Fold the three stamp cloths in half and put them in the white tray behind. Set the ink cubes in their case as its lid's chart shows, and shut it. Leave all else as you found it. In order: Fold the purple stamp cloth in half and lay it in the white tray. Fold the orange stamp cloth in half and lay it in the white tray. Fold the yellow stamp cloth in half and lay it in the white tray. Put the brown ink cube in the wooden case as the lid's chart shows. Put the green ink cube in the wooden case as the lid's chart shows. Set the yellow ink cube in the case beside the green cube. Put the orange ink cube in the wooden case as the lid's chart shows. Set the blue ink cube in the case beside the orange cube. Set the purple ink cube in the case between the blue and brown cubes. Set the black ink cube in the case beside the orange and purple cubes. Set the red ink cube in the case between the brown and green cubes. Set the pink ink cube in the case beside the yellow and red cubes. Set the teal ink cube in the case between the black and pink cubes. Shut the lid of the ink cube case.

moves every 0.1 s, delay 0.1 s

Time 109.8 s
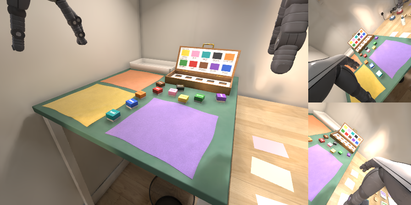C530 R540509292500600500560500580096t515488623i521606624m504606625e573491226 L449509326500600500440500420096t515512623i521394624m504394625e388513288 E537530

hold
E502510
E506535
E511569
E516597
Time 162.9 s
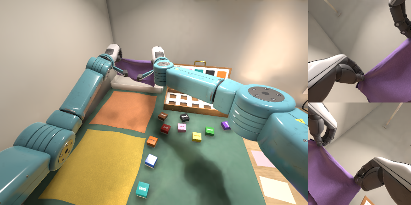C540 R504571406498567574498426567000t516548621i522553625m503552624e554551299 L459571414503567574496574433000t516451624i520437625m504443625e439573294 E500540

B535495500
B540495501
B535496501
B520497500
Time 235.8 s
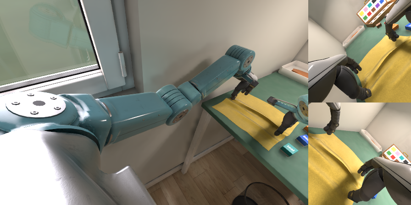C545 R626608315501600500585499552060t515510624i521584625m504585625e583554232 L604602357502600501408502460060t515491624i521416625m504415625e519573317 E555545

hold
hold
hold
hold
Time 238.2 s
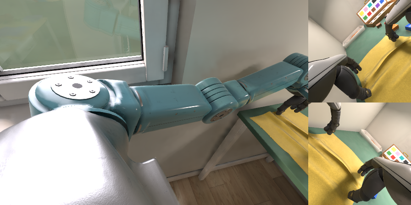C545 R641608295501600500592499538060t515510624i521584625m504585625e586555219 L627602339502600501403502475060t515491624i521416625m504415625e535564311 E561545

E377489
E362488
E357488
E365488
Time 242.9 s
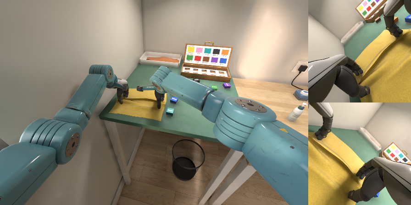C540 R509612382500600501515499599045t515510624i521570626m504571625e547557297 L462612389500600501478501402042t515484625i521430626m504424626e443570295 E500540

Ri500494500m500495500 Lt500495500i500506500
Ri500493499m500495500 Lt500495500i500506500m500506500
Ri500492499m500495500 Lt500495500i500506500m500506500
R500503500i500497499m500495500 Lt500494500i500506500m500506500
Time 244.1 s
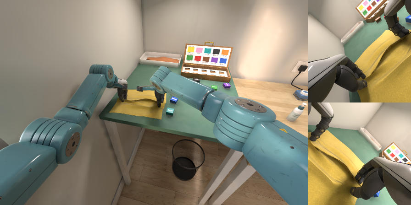C540 R509613382500600501515499599010t516528622i520553622m504553623e547557297 L462612389500600500479500402011t515468625i521449626m504435625e444569295 E500540

Rt501518494i499488496m500491498 Lt500496499i500502499m500501500
Rt501518493i499487495m500492497 Lt501484495i499510496m501505499
Rt502520492i501485494m500490497 Lt503473489i497518492m501509497
Rt502522491i500484493m501490496 Lt504466484i496523488m501511496
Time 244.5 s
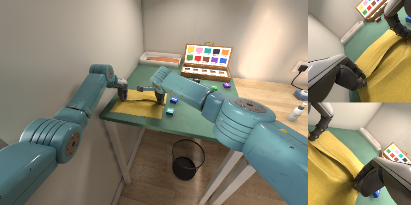C540 R509613382500600502515498599000t517535622i522548622m504548623e547557297 L462612389500600500479500402006t515465625i522450625m504437625e444569295 E500540

Rt502523491i496484494m502490497
Rt503525490i498482492
Rt503526489i498481491 Li496522488m500506498
Rt503528489i497481491 Lt504468485
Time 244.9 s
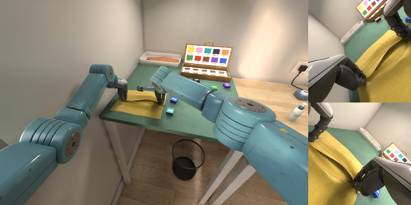C540 R509612382500600502515498599000t516534623i521547624m503544624e547557297 L462612389500600500479500402001t515462624i522451625m505442623e444569295 E500540

Rt503528488i498481490 Li496523488
Rt503529488i497480490
Rt503530487 Lm500505498
Lm500506498
R501502500 L499500501t505468485
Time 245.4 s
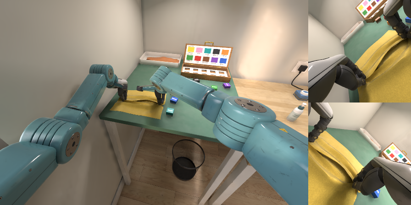C540 R509612382500600502515498599000t516534624i521546624m503544624e547557297 L462612389500600500479500402000t514462624i522451625m505443623e444569295 E500540

R501497500500499500500 L499496501501500500500
R501493501501499500500 L500492502502500500500
R502489501502499500500 L500488503502499500500
R502487502502499499500 L501486503503499499500
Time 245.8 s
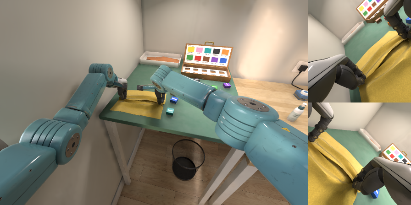C540 R509611382500600502514498599000t516534624i521546624m503543624e549556297 L462611389500600501479501402000t512458623i521453625m504444623e443570295 E500540

R502486503502499499500 L502485504503499499500
R502485503503499499500 L501485505504499499500
R502483504504499500500 L503483507505498499500
R503482505505499500500 L504482508505498499500
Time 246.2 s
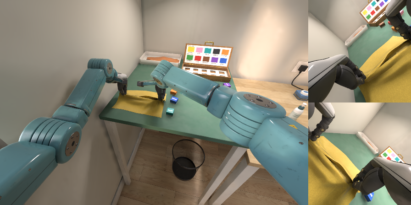C540 R509605383501600506513494599000t516534624i521546624m503543624e551554298 L463604391502600506480506402000t512458623i521453625m504444623e443569295 E500540

R503481506506499499500 L504480509506498499500
R503480507507499499500 L504480510507498499500
R503479508508499499500 L505479511508499499500
R504477510510499499500e510490502 L505477513510499499500
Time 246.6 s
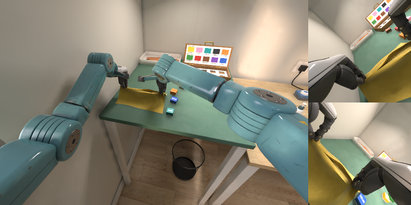C540 R510596386502599515511485598000t516535624i521546624m503543624e555552299 L465596395503599515484515402000t512458623i521453625m504444623e444567296 E500540

R505476512513499499500 L505476515513499498500
R504475514515499499500 L505476516515499498500
R505476515515499498500 L505476516516499498500e496501501
R505478515516499498500 L506478517516499497500e496499501
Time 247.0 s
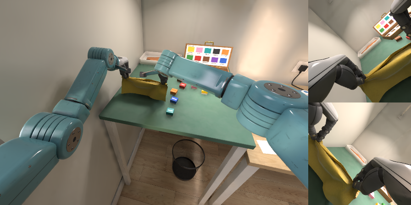C540 R512586392503595532510468594000t516535624i521546624m503543624e559549299 L467586402505595532485532406000t512458623i521453625m504444623e445566296 E500540

R506480516516499499500 L505480517515500497500
R506483516515499499500 L505483517515500498500
R505484516515499499500 L505484517515500498500
R505486516516499499500 L505486517515500498500e503491502
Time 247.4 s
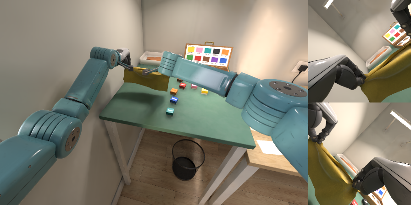C540 R515577399504585553507447585000t516535623i521546624m503543624e561548299 L469577410508585552487553416000t512458623i521453625m504444623e445565296 E500540

R506488517516500499500 L505487517515500498500e503486504
R504492513512500499500 L504491513511500498500e504487503
R501496506506499499500 L502496506505500499500e503494502
Le500499501
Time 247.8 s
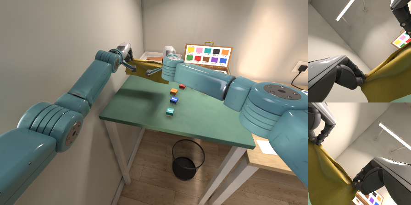C540 R517571406505572569506431572000t516535623i521546624m503543624e560550299 L471571417510573568489568428000t512458623i521453625m504444623e446560298 E500540

R501500500 L500500500
hold
hold
hold
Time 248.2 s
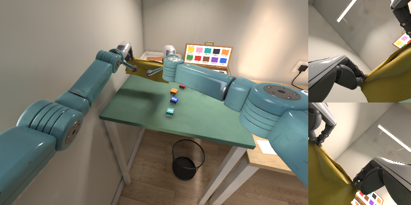C540 R517571407505571570505429571000t516535623i521546624m503543624e560550299 L472570417510572568489569429000t512458623i521453625m504444623e446560298 E500540

hold
B503499500
B509498500
B519496499
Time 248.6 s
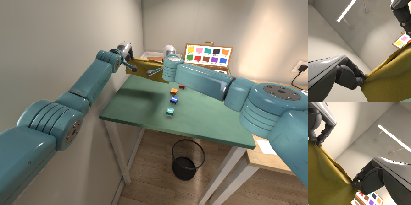C540 R517571407505571570505429571000t516535623i521546624m503543624e561550299 L472570417510572568489569429000t512458623i521453624m504444623e446560298 E500540

B529494499
B537492499
B544491499
B551489499
